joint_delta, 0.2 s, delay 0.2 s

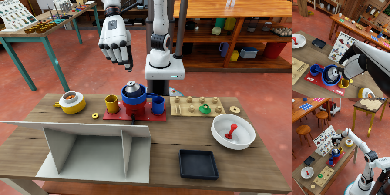R joints 28 0 98 14 65 -53, 597 -144 1010, 2 21 -98, 100 -2 2, 4, tips 22 49 175, 23 83 175, 9 64 89, -14 61 80, -31 59 73. Torso joints 330. Camera 1170 -40 1328, -76 -5 -65, -5 100 -2

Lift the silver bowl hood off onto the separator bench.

R439504487460463580503t499498502i499505503m499498516r500496514l501497512
